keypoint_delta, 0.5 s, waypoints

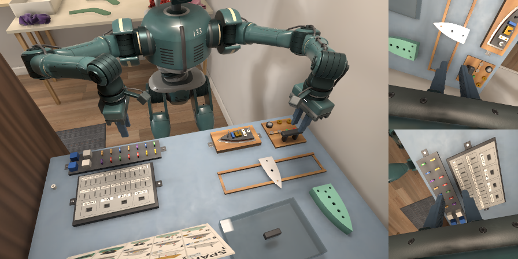R -211 514 466, 1 100 0, 7 0 -100, 32. L 322 512 479, -1 100 -1, -36 1 93, 23. Base. Camera 743, 0 74 67, 100 0 0

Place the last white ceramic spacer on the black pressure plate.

R351573388494501498501500499 L500500500500500500500500500 B500500500
